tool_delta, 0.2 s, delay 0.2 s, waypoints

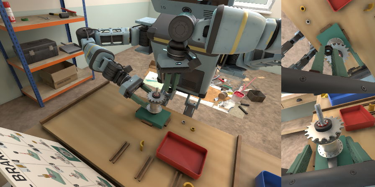R 61 394 505, 81 34 -48, -51 0 -86, 74. L 128 298 460, 1 100 1, -98 1 -18, 16. Base. Camera 495, 4 59 81, 100 -6 0

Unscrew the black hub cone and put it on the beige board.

R500500535500499500500 L541459574500500528484 B500500500
